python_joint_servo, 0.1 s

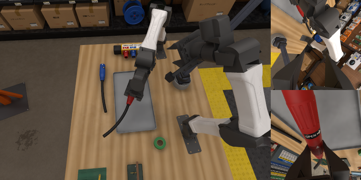R joints 61 26 83 49 102 -6, 309 63 935, 37 23 -90, -85 47 -23, 34. L joints 73 -24 74 83 86 -82, 160 82 1228, 14 -73 -67, 34 -60 72, 56. Camera 378 457 1700, -10 -47 -87, -98 19 1
right.servo_j([1.061, 0.446, 1.444, 0.851, 1.785, -0.097])
right.gripper.move(0.034)
left.servo_j([1.268, -0.425, 1.294, 1.444, 1.493, -1.425])
left.gripper.move(0.056)

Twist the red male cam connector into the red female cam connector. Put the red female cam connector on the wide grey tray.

right.servo_j([1.095, 0.469, 1.526, 0.793, 1.845, -0.096])
right.gripper.move(0.024)
